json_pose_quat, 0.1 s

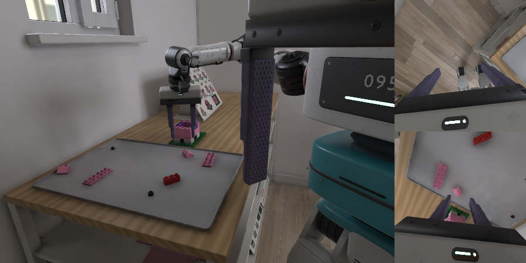R 251 -526 93, -7 -14 -99, 90 -44 0, 58. L 428 104 264, 0 0 -100, 0 -100 0, 128. Base. Camera 582 201 386, -44 -83 -34, -88 48 -3
{"right": {"position": [0.251, -0.526, 0.093], "rotation": [0.042, 0.846, 0.528, -0.068], "gripper": 0.058}, "left": {"position": [0.428, 0.104, 0.264], "rotation": [0.000, -1.000, 0.000, -0.001], "gripper": 0.128}, "base": [0.000, 0.000, 0.000]}

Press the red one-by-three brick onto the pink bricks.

{"right": {"position": [0.286, -0.484, 0.084], "rotation": [0.032, 0.811, 0.583, -0.046]}, "left": {"position": [0.428, 0.104, 0.263]}}
